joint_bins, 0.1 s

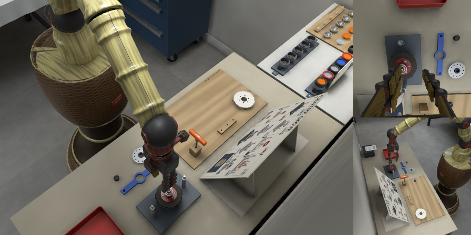R joints 20 26 23 76 0 55 78, 651 -230 157, -1 0 -100, -99 14 1, 44. Torso joints 245. Base. Camera 908 -507 1039, -34 45 -83, 79 61 1

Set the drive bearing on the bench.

128 131 127 125 128 129 128 79 128 128 128 128
